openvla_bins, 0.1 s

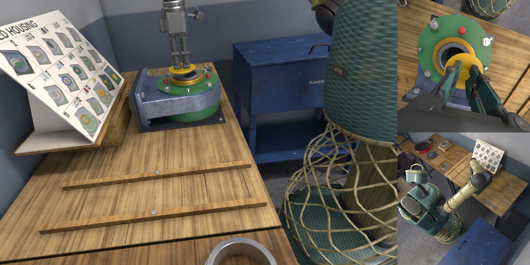R -56 -226 763, 9 83 55, 8 54 -84, 20. Base. Camera 1266, -9 -83 -55

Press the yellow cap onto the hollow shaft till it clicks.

131 125 135 128 128 128 0 128 128 128
